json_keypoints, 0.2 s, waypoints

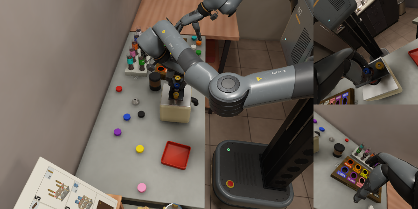R 490 -260 996, 0 0 -100, 100 0 0, 96, tips 17 -13 122, 29 106 123, 6 107 125, -18 107 121. L 509 49 976, 0 1 -100, 99 16 0, 16, tips 17 -30 124, 25 -62 124, 6 -62 124, -13 -40 59. Base. Camera 472 717 1642, 12 -64 -76, -99 -16 -2
{"right": {"points": [489.7, -260.4, 1116.0, 432.1, -260.2, 995.8, 548.1, -260.3, 996.2], "thumb": [16.9, -12.7, 121.9], "index": [29.1, 106.0, 123.5], "middle": [5.6, 107.0, 124.6], "ring": [-18.0, 106.8, 121.1]}, "left": {"points": [508.5, 47.3, 1096.2, 526.4, 51.7, 976.2, 491.1, 46.1, 976.1], "thumb": [16.8, -29.8, 123.6], "index": [24.9, -62.4, 124.3], "middle": [5.6, -61.9, 124.1], "ring": [-13.3, -40.4, 59.5]}, "base": [0.0, 0.0, 0.000]}

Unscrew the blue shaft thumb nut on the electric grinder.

{"right": {"points": [489.4, -261.3, 1115.9, 431.8, -261.1, 995.7, 547.8, -261.2, 996.1]}, "left": {"points": [507.5, 46.7, 1096.0, 517.6, 51.3, 976.1, 497.5, 45.5, 976.0], "thumb": [19.0, -52.2, 116.2], "index": [23.9, -51.9, 120.6], "middle": [5.6, -52.2, 120.1], "ring": [-13.2, -41.1, 57.9]}}
